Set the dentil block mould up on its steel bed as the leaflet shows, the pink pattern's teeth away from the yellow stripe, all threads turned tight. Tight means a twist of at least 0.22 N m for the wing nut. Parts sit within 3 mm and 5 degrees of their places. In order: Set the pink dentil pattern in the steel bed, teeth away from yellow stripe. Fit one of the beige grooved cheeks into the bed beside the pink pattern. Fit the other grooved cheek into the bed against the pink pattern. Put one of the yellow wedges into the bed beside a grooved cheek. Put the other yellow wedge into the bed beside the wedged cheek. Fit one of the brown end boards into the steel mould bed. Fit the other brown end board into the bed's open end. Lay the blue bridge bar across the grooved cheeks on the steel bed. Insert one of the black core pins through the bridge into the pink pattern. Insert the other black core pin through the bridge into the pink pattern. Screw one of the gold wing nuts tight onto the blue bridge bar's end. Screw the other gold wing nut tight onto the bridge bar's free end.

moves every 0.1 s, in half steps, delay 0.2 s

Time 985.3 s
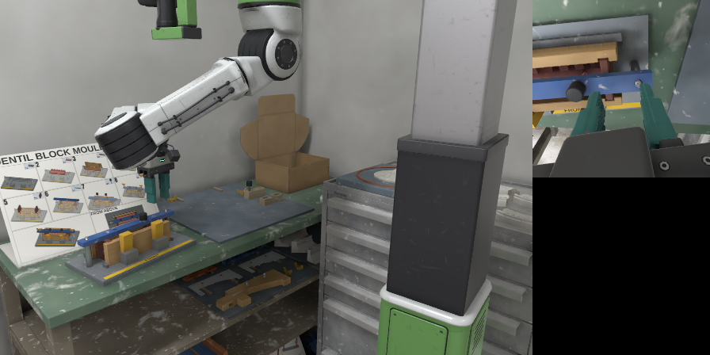C516 R425597546499600500548500588040e427542463

R575500611500472500500e466518625
R576500609500474500500e472512630
R575500611500474500500e477500634
R577500611501472498500e489500636
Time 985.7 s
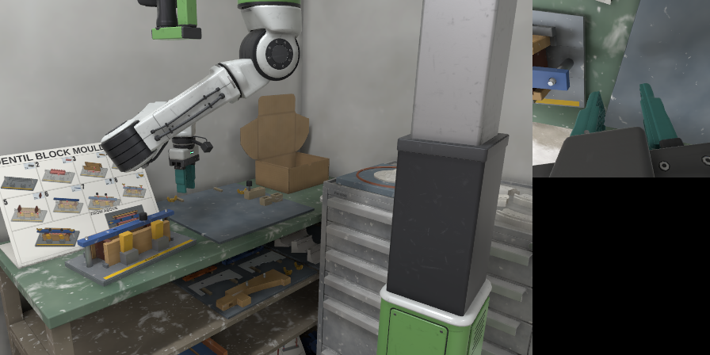C516 R440597569500600499530501595040e421547489

R575498611502472501500e505506634
R576498609502474501500e522516631
R575498611502474501500e534514629
R575500611502472501500e543510625
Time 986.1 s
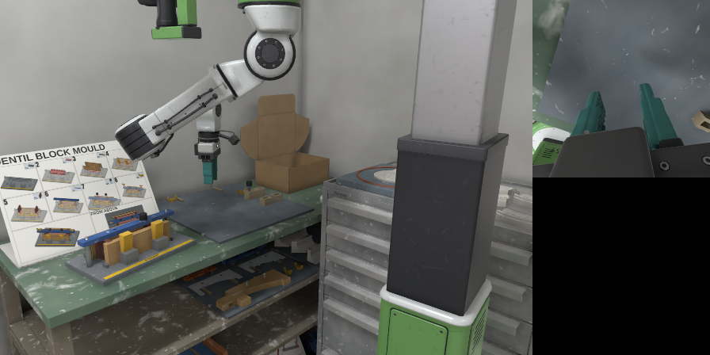C516 R457597592500600499511501599040e422548518

R575502611502472501500e549504621
R575504611503472499500e556498615
R572506607503474499500e560494606
R567512600502476501500e564490597
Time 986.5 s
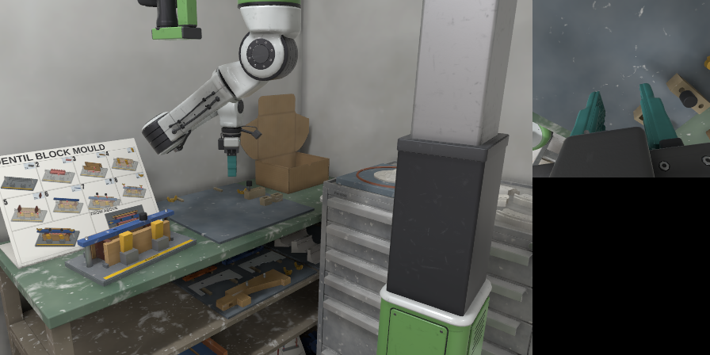C516 R473598615500600499491501600040e432549544

R554522584502480501500e559494575
R537532558503486499500e545500547
R518528532503492499500
R504514515
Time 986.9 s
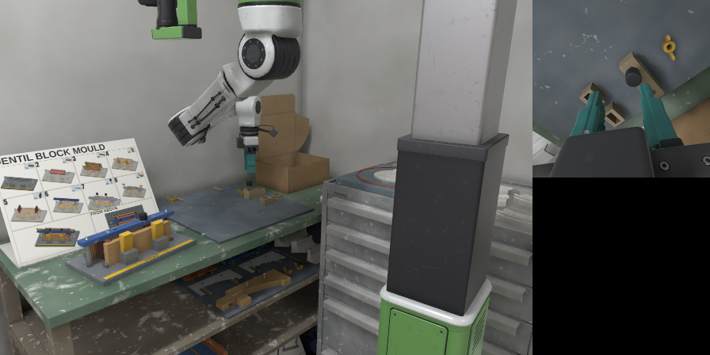C516 R485602632500600499476501597040e444548561

hold
hold
hold
R490512498
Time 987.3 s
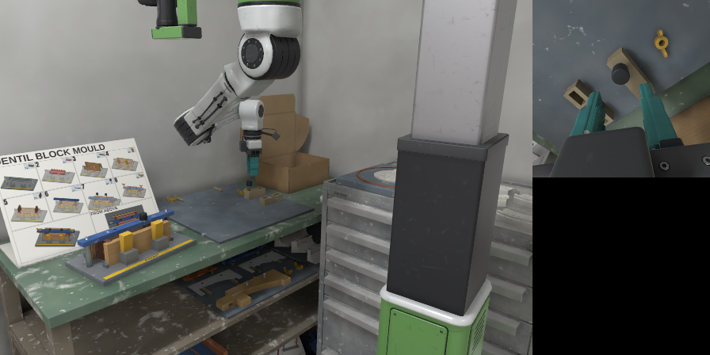C516 R485604634500600500475500597040e445548562

R481526498
R481538498
R489540500
R496532498
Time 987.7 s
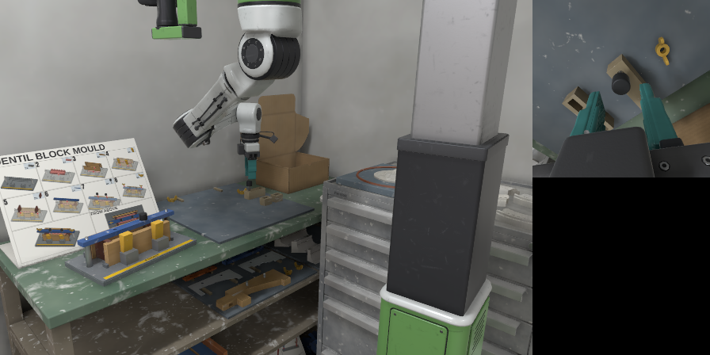C516 R483609634500600500475500597040e445550560

R500522500
R500510500
R500504500
hold
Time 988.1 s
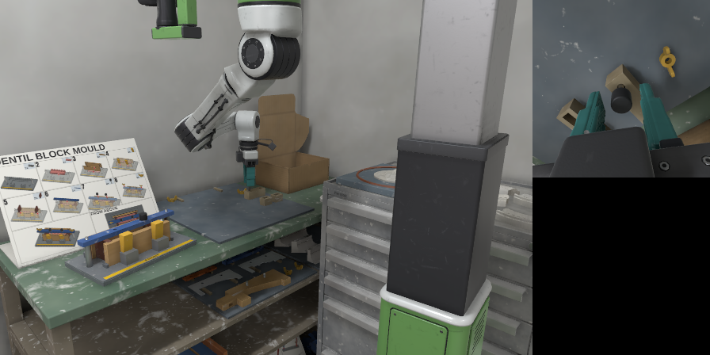C516 R482614634500600500475500597040e447552559

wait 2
R500498500500498500460
hold
R500500500500500500500
hold
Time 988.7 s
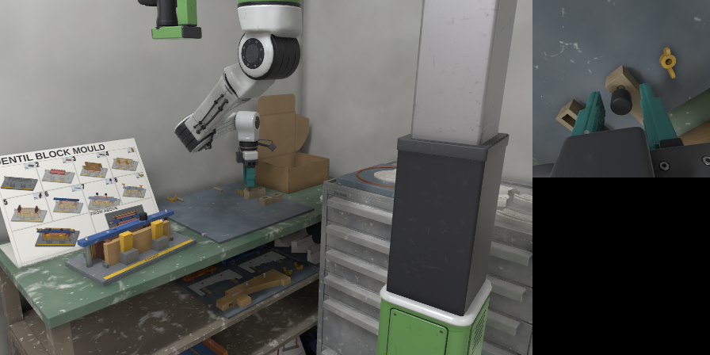C516 R482614634500600500474500597040e446552559

hold
hold
hold
hold
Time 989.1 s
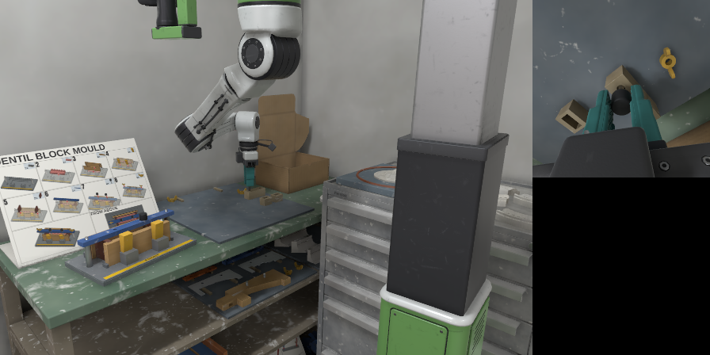C516 R482614634500600500475500597020e447552559

R500488500
R500468500
R499448497e484478506
R498434495e480474506
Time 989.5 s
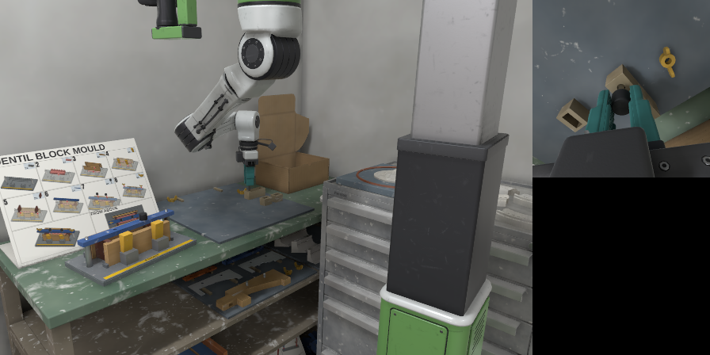C516 R482611634500600500475500597020e446551559

R487426476e469478491
R467420448500498500500e453484463
R446426421500496500500e429476437
R434442402e415462420
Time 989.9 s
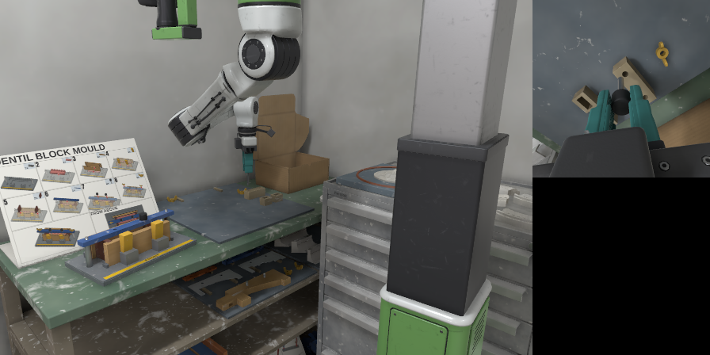C516 R479596629500600501474499597020e439547556

R429462391498496499500e416460405
R426474388e421456392
R425482385496496498500e434464383
R425488385e452480373
